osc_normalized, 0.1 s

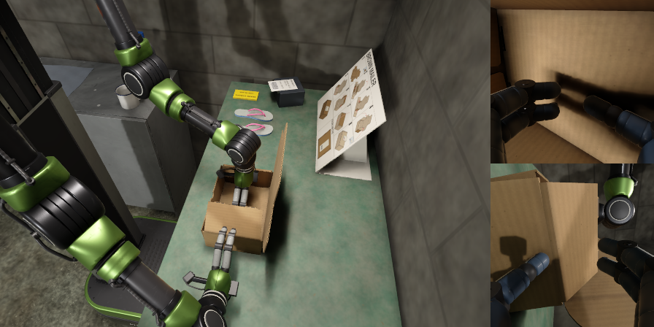R 472 -152 106, 1 100 9, 0 -9 100, 51, tips 0 -34 144, 12 35 146, -12 34 146. L 474 -1 13, 0 -52 -85, 1 85 -52, 21, tips 0 19 129, 12 -19 131, -12 -19 130. Base. Camera 577 -499 804, -12 65 -75, 98 17 0

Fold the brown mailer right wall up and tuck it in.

[0.001, 0.003, -0.013, 0.000, 0.000, 0.000, 0.37, 0.000, 0.013, -0.008, 0.000, -0.008, 0.000, 0.000, -0.008, -0.008, 0.000, -0.003, 0.000, 0.000, 0.000, 0.000, 0.36, 0.000, 0.000, 0.000, 0.000, 0.000, 0.000, 0.000, 0.000, 0.000, 0.000, 0.000, 0.000]
